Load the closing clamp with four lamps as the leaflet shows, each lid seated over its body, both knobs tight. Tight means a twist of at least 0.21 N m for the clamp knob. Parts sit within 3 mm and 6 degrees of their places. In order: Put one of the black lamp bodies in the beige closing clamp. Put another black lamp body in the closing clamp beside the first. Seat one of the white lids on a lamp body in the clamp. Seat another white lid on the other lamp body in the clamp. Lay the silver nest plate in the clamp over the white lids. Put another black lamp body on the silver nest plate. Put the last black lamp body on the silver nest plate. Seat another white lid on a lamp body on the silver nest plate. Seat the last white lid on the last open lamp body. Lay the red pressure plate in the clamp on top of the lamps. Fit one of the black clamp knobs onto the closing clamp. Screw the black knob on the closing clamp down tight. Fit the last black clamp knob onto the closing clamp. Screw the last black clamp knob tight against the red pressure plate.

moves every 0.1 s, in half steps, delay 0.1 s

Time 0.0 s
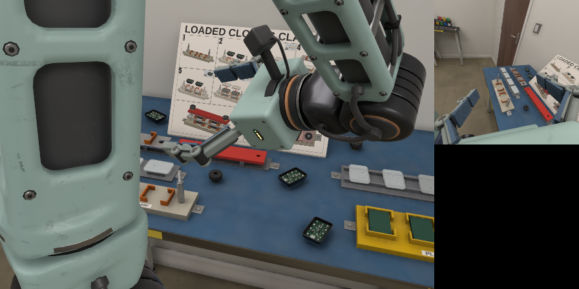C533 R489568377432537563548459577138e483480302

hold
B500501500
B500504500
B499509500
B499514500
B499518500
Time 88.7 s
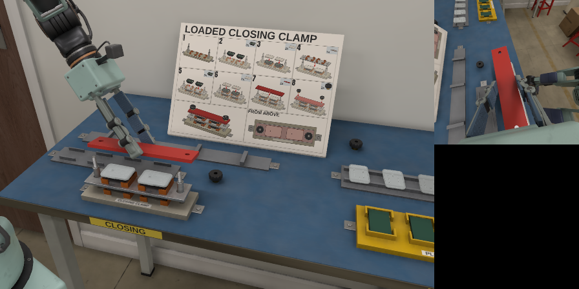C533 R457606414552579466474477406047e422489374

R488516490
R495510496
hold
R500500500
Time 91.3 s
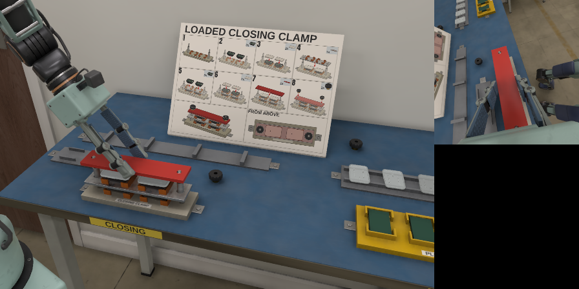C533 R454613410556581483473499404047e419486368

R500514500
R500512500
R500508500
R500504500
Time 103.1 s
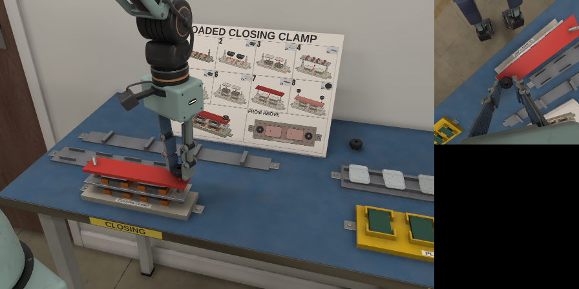C533 R479612403502600501430501572031e445484343

R495498495501612502500
R495498496501612502500
R495498496501612502500e496498505
R494498498501610502500
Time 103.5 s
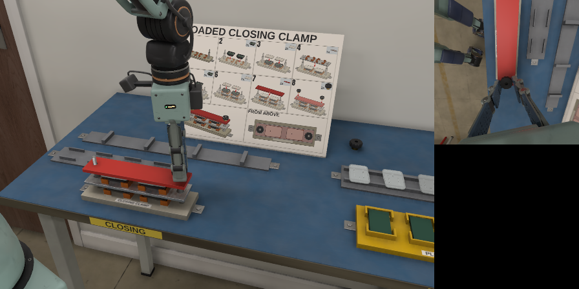C533 R479612403502600499508501600031e443484347

R494498498501612502500
R494498500501612502500
R494498500502614501500
R494498500502612501500
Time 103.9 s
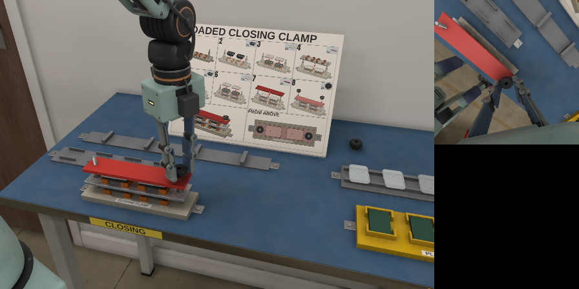C533 R479612402500600498581501559031e442484348

R495498503502610501500
R495498503502612501500
R497498503502606501500
R497498503502564501500
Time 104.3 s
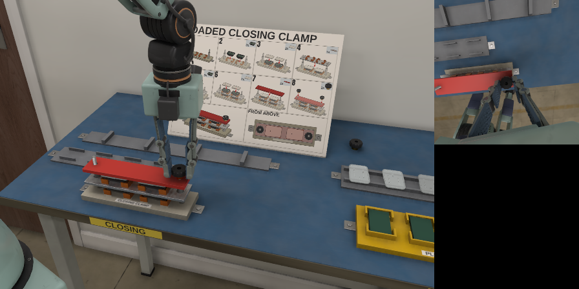C533 R478612402499600499598501478031e439483350

hold
hold
R499498504500500500500
hold
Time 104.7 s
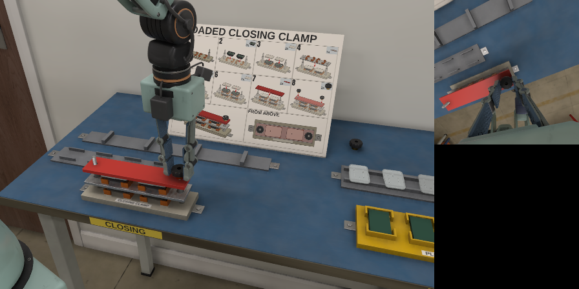C533 R478612402499600499592500460031e439483351

hold
R500500500500500500500
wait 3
R500500500500498500510
hold
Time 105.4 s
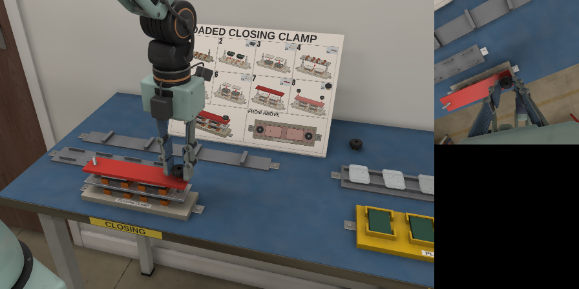C533 R478612402499600499592500460031e439483351

R500500500500500500500
hold
R500500500500496500500
R499500502502460501500
